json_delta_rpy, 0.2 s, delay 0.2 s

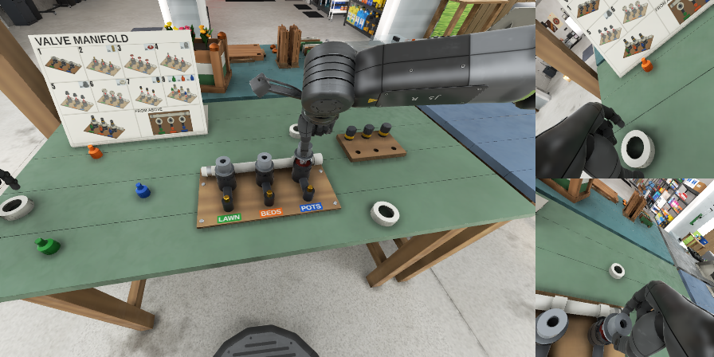R 518 -138 121, 0 1 -100, 94 -34 0, 16, tips 14 25 124, 15 67 125, 6 45 63, -10 42 56, -22 42 51. L 477 562 42, 0 0 -100, -99 -10 0, 49, tips 15 -3 124, 15 -90 125, 7 -43 74, -10 -40 66, -22 -39 60. Base. Head -6 41. Camera 139 -6 441, 66 -8 -75, -10 -100 1

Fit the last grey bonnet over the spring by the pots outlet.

{"right": {"grip": 0.01}}
